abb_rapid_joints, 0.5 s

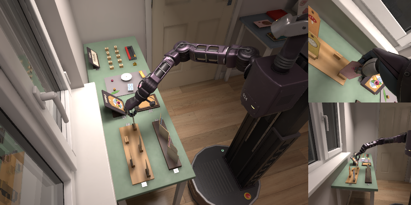R joints 77 46 -91 84 54 -51 51, 611 -217 138, 0 0 -100, 100 1 0, 0, tips 13 36 104, 18 46 104, 4 45 104, -11 57 102, -23 59 92. Torso joints 717. Base. Camera 702 488 1056, -18 -62 -76, -96 28 0
MoveAbsJ [76.6,46.5,-91.0,84.2,53.6,-51.3,50.5], vmax, fine, tool0;
g_MoveTo 0.0;
Set_thumb [13.2,36.2,104.1];
Set_index [17.7,45.7,103.9];
Set_middle [3.5,45.4,103.9];
Set_ring [-10.7,57.5,102.4];
Set_little [-23.3,58.7,91.6];
Set_torso [717.3];
Set_base [0.0,0.0,0.0];

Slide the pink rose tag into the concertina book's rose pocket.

MoveAbsJ [87.8,48.8,-87.9,92.2,61.3,-64.7,49.8], vmax, fine, tool0;
Set_thumb [12.9,47.9,99.7];
Set_index [17.2,39.7,101.5];
Set_middle [4.4,40.4,101.3];
Set_ring [-10.8,57.4,102.5];
Set_little [-23.3,58.5,91.6];
Set_base [0.0,-0.1,0.0];
